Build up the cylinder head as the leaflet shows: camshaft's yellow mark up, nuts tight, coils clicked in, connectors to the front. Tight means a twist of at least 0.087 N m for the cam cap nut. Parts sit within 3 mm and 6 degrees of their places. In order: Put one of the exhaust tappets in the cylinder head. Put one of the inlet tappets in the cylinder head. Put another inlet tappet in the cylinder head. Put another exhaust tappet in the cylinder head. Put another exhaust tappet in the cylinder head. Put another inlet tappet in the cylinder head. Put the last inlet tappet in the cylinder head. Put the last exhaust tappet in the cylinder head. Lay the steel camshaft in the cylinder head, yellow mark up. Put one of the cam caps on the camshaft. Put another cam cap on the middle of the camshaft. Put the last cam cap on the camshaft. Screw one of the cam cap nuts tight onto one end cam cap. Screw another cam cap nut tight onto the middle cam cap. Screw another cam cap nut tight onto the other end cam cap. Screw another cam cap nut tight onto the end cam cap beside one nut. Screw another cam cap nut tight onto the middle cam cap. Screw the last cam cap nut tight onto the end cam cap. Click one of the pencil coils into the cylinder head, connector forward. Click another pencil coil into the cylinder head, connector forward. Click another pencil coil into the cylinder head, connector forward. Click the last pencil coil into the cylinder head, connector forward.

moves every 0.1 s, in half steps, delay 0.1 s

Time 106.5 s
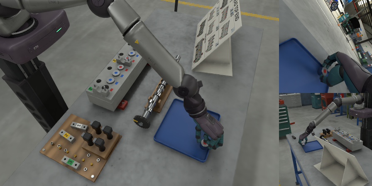C550 R552669334488596476589500455024t515525625i524565626m506565626r490540566l478539559e472566396

Ri500494500
Rt500503499i500499499m500498499
Rt501512498i499498499m500494499r500500499l501500499
Rt501517496i499496498m500493497r500500497l501500497
Rt501515497
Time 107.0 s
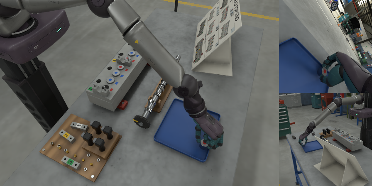C550 R552669334488596476589500455022t515526624i523563625m506564626r490540565l479539558e472566396

Ri499494498m500492497r500500497
Rr500500497l501500498
Rl501500498
Rt501514496r500500497l500500498
Rt501515496r500500497l500500498
Ri499494498l500500498
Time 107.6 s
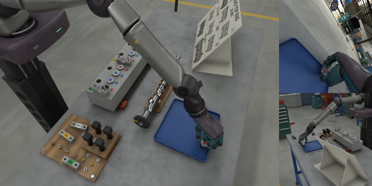C550 R552669334488596476589500455022t515526624i523563625m506564626r490540560l479540554e472566396

R498484499t501515496i499493498m500491496r500501497l500501498
R498458499t501516496l500501498
R488428505
R471404515r499501499l500501499
R447400530
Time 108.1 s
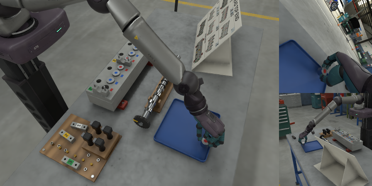C550 R551659335489596476589500455022t516526624i524563625m507564625r490541557l478541551e472556398

R423412544t501518495i499492498m499490496r500502499
R404428554
R394440559
R391444561
R391444561
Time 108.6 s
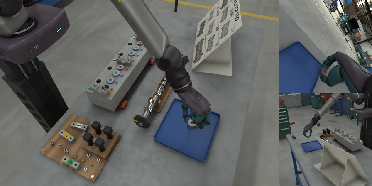C550 R535644344489596476590499456021t516527624i524563625m506564625r490543556l478541551e465530409

R391444561
R389446562
R389450562
R387456562
R386462564
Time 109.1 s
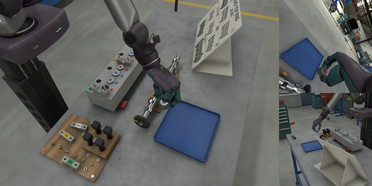C550 R510632359489596476590499456021t516527624i524563625m506564625r490543556l478541551e452512420

R384470565
R382476565
R382484565
R382490565
R382496567
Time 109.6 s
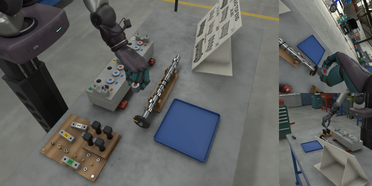C550 R485627373489596476590499455021t516527624i524563625m506564625r490543556l478541551e439501432

R382500567
R382508565
R397530556
R424562540
R452580525
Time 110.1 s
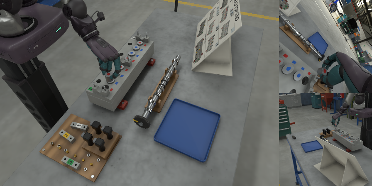C550 R464630386489596476590499455021t516527624i524563625m506564625r490543556l478541551e434501442

R476580512
R488556505
R494530500
hold
hold
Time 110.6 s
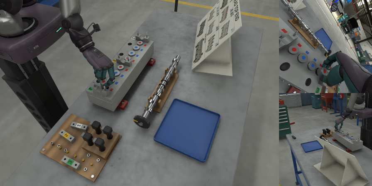C550 R460643388488596476589500455021t516527624i524563625m506564625r490543556l478541551e446512444

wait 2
R500500500
R501502502
R499506502t500518495i499493498
R500508500
R498510499
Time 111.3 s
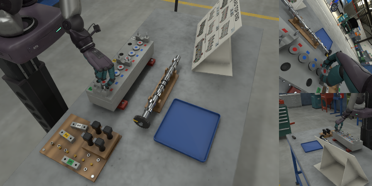C550 R460644389488596476589500455021t515527624i524563625m506564625r490543556l478541551e447513444

R499510498
R498510499
R498510499
R496510499
R496510499
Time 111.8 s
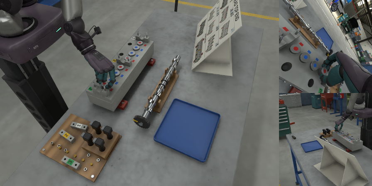C550 R460646389488596476589500455021t515527624i524563625m506564625r490543556l478541551e449515444

hold
hold
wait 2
Rt500509498i499496499m500495498
Rt500499500i500499500m500499500
Rt500498500i500502500m500502500
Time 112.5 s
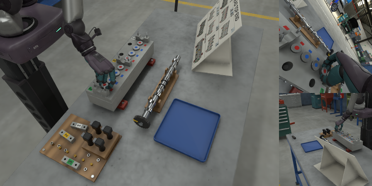C550 R460647389488596476589500455023t515526625i524563626m506564626r490543556l478541551e450516444

Rt500496500i500504500m500504500
Rt500491500i500513500m500511500r500499502l500499501
Rm500511500r500497503l501497503
Rt500496500m500507500r500498506l500498505
Ri500502500r500499504l500499503
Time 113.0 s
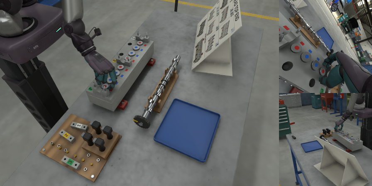C550 R460647389488596476589500455043t515517625i524575626m506575626r490541558l479539553e450516444

Rl500500502
Rt500501500r500500502l501500502
hold
Rr500500502
Rr500500502l500500502
hold
R498484499t500499500r500500502
R498458499l500500501
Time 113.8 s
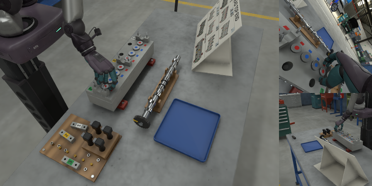C550 R460647389488596476589500455043t515518625i524576626m506576626r490540565l479539559e450516444

R510432503501500496500
R533420507503500490500
R564434515505498483500
R596464521505498474500
R615492526506496469500
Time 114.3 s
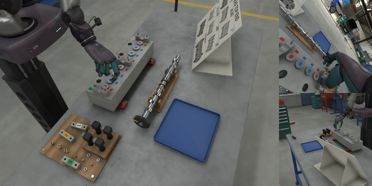C550 R467634390495597478590495456044t515517625i524576626m506576626r490540566l479539560e437503443

R625506528507496467500
R627512529507496465500
R627514529508496463500e550554513
R620526525507496465500e559568513
R609546518506496470500
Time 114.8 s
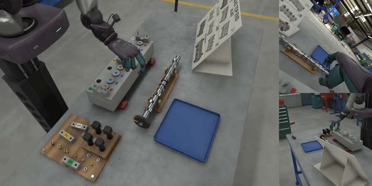C550 R498636397522596483586473458044t515517625i524576626m506576626r490540566l479539560e447513445

R589572508504498478500
R566594499
R543598493
R525584490
R512558493
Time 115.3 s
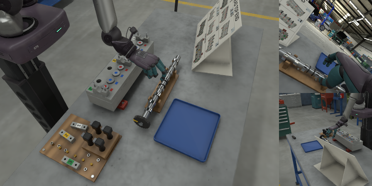C550 R513652398531594484584466458044t515517625i524576626m506576626r490540566l479539560e461534445

R503530495
hold
hold
hold
R503514495
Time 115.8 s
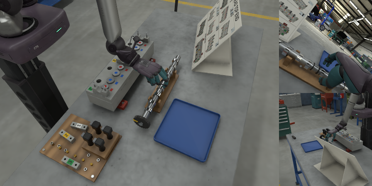C550 R514658397531594484584465458044t515517625i524576626m506576626r490540566l479539560e463538444

R508530492
R511540490
R508536492
R505522495
R501510498
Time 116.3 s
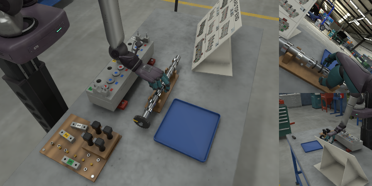C550 R516665395531594484584466458044t515517625i524576626m506576626r490540566l479539560e466544443

hold
Rt500506500i500494500m500494500
hold
Ri500494500m500494500
Rt500505500i500494500m500494500
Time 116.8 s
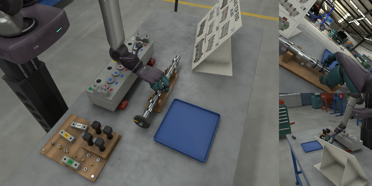C550 R516665396531594484584465458033t515522625i524570626m506570626r490540566l479539560e466545443

Rt500505500i500494500m500494500
Rt500505500i500494500m500494500
Rt500505500i500494500m500500499
Rt500502500i500498500m500498499
Rt501517495i498492497m500490496r500500499l500500499
Rt503531488i497484494m500482493r500500497l501500497
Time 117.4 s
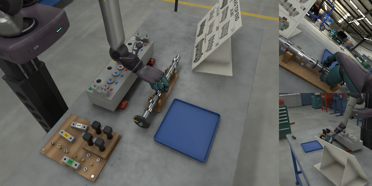C550 R517665395531594484584465458024t515527625i524564626m506567626r490540566l479539560e466545443

Rt505540481i497479491m499478490
Rt504536484i497482493m499480491r500500497l501501497
Rt503529489i498485495m499482493r500500497l501501497
Rt503528489i498486495m499483493
Ri498486495r499500497l500500498
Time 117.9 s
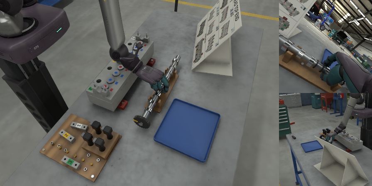C550 R517666395531594484584465458019t515529624i524562625m507565626r491540561l479540555e466545443

Rt503532486i497484494m498481492r499500497l500500498
Rt503531487i497485494l500500498
R498494499t503529489i497486495m499483493r500501498l500501498
R496490499r500501498
R498486499504500507500t504532486i498484494m500481492l500501499
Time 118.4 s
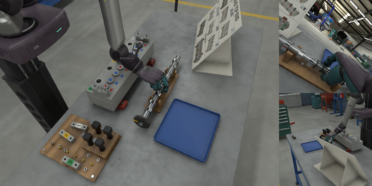C550 R517666396531594484584466458019t515529624i523562625m506565626r490541557l479541552e466545443

R501484498511500519500t505536483i497482493m499479490r500501499l500501499
R501484498517500531500t505540480i497480492m499477489r500502499
R503484497520500536500
R503484497519500538500
R503484497521500540500m493479490
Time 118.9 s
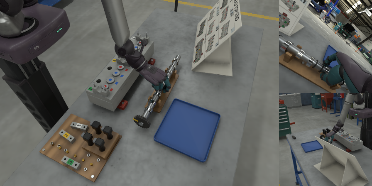C550 R517666395510599495589488455019t516529624i526561625m512565626r490543556l478542551e465535433

R503486497521500540500
R503486497521500540500
R503486495521500538500
R503486495521500538500
R503488495521500538500
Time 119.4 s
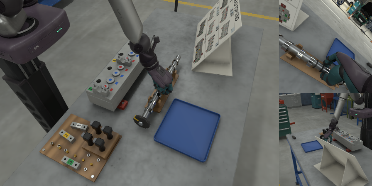C550 R516665396477597511586525456019t515530624i525562626m507566626r490543556l478542551e465530416

R505488495521498538500
R505488497521498538500
R505490497521500538500
R505490497521500540500
R505492495521500540500
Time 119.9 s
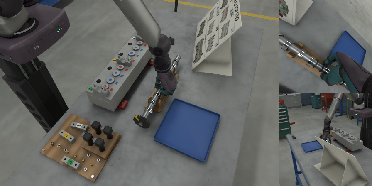C550 R516665396450583525574556463019t516531624i525563626m507567626r490543556l478542551e466535404

R505492495521500538500
R503496495519500538500
R503500497517500531500t504537481m498476488
R501502498
R501502498t502520493i497489496m500487495
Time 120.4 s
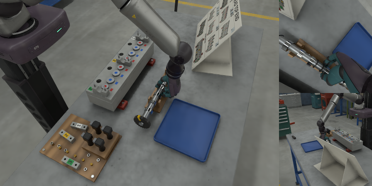C550 R516665396433566533559575470017t516531624i526563626m501563625r490543556l478542551e470548398

R502500499501500502500t499500500i499500500m505503501
Rt499498500i500502500m505506501
Rt499496500i500504500m502507501
Rt499491499i500509499m501509499r500499502l500499501
Rt500487500i500513499m501511499r500497503l501497503
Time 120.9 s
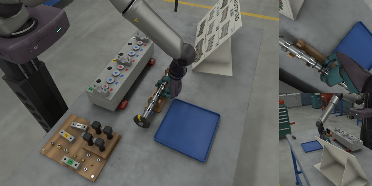C550 R517665395432566534559576471034t515523624i525571626m506574626r490542557l478541551e470549397

R494502500i499510499m501505499r500498506l500498505
Rt500496501i498503500r500499504
Rt500501500r500500503l500500502
Rm500499500r500500502l501500502
Rr500500502
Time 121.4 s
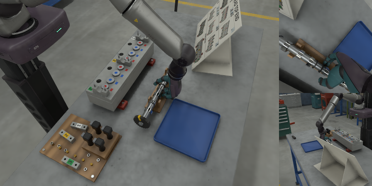C550 R517665395432565534559576471045t515517624i524577625m507577626r490540563l479539557e470550397

Rr500500502
Rr500500502l500500502
Rr500500502
R498496499496500493500l500500502
R498492499491500479500
R498490499484500467500
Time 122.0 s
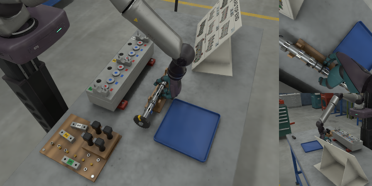C550 R517665395435569532561573469044t515517624i523577625m507576626r490540566l479539559e470547398

R494490500481500460500
R493492502479500460500
R491492502479500460500
R491494502479500460500
R491494502479500460500
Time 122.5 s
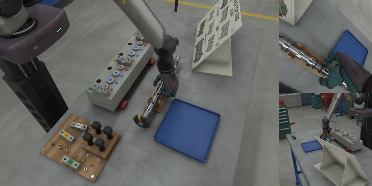C550 R517665395461590519580544460044t515517624i523577625m507576626r490540566l479539560e466533405

R491494502479500460500
R491494502479500460500
R491496504481500460500
R491498504482500458500
R491498504480500458500
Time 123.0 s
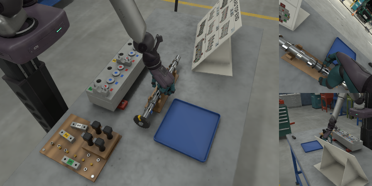C550 R517664396486599507588516456044t515517624i523577625m507576626r490540566l479539560e464529419

R489498503479500460500
R491498502479500460500e503544602
R491500502479500460500e502554596
R491500502479500460500e501564591
R491500502479500460500
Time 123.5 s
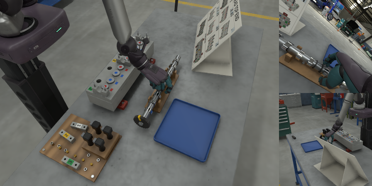C550 R516664396516598492588482456044t515517624i523577625m507576626r490540566l479539560e465538439

R491500502482500466500
R494500500489500479500
hold
hold
hold
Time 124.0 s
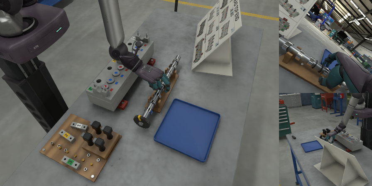C550 R516664396530594485584466458044t515517624i523577625m507576626r490540566l479539560e465545447

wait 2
R500502500
R502506501t500505500i500495500m500494500
hold
R499504498i500495500m500494500
Rt499504500i500495500m500494500
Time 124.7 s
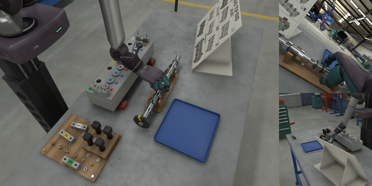C550 R517665396530594485584466458035t516522624i523572625m506571626r490540566l479539560e465546447

Ri500495500m500494500
Rt500504500i500495500m500494500
Rt500504500i500495500m500497500
Rt500499500i500495500m500499499
Ri500495500
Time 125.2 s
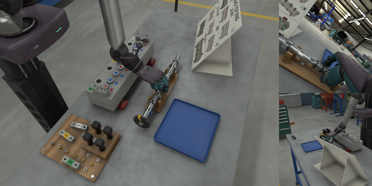C550 R517665396530594485584466458027t515523625i524564626m507566626r490540566l479539560e465547446

Rt501509498i500496499m500494498
Rt502526493i498489496m499486495r500500498l500500498
Rt504537486i497483493m499481492r500500497l501500497
Rm499481491
Rt505537484i498482493m499479490r500500497l501501497
R498496499t505540482i498481492m498478489r500500497
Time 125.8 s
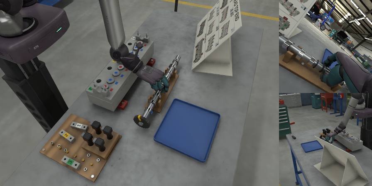C550 R517666396530594485584466458021t515527624i523562625m508565625r490540562l479539556e465547446

Rl500500498
Rr500500497l500500498
Rl500500498
hold
R498492501r500501498l500501498
R498482501
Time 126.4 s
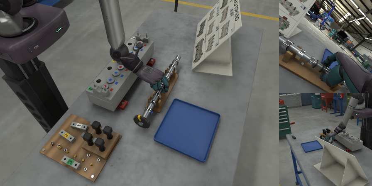C550 R517666395530594485584466458021t516527624i525561625m508564625r491540558l479540553e465547446

R498472501
R498460501r499501499l500501499
R496438501
R494412500
R484388504503500505500t505542481r500502499
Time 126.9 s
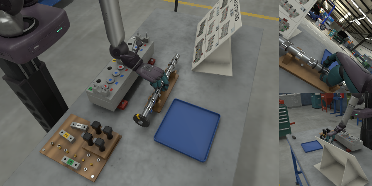C550 R517661396530594485584466458021t515525625i525560625m508563625r490541556l478542551e463540447

R473390509510500517500
R463398515517500529500
R454410517519500538500
R449412520521500540500
R446416525521500540500
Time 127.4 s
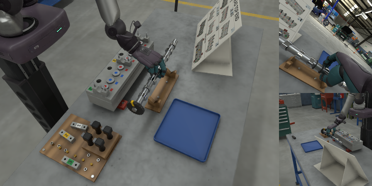C550 R510642399514599493588485456021t516526625i525560625m508563625r490543556l478542551e449513438

R439422530519500538500
R427430535517500531500
R413440542511500521500
R396454550
R387470555503500505500
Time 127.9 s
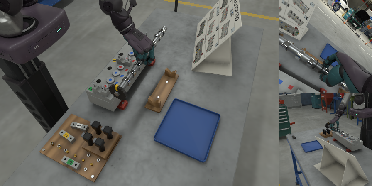C550 R494629406491599505589510455021t516526625i525560625m508563625r490543556l478542551e432497435

R387486555
R406502546
R437520529
R467526514
R487516503
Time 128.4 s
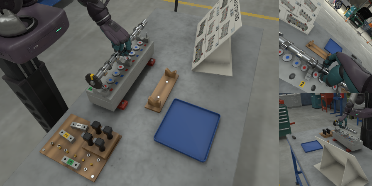C550 R475630417490599505589511455021t516526625i525560625m508563625r490543556l478542551e424496443

R494502498
hold
hold
hold
R501498498499498502500
